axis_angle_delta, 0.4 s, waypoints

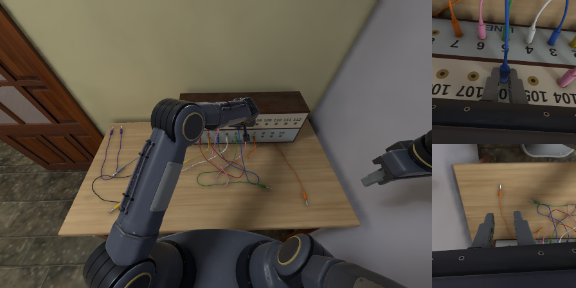R 238 -390 382, 11 1 -99, -10 99 0, 28. L 628 -107 165, 49 2 -87, -3 100 0, 13. Base. Head 0 52. Camera 46 -1 773, 61 0 -79, 0 -100 0

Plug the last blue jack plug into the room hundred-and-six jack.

right position: 0.1 0.0 0.0
left position: 0.1 0.0 0.0; rotation: -0.18 -0.98 -0.13 0.9; gripper: 2.9
base: 0.0 0.0 0.0
head: 0.0 -0.4
